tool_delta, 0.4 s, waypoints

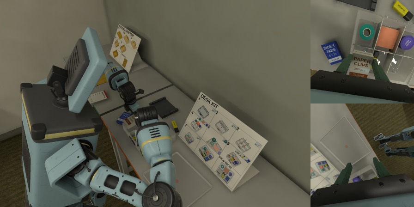R -66 777 604, -1 100 0, -98 -1 -20, 63. L -171 900 958, 10 99 6, 53 0 -85, 58. Base. Camera 1012, -4 65 76, 100 6 0

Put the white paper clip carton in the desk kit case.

R499500501 L497500525499500500490
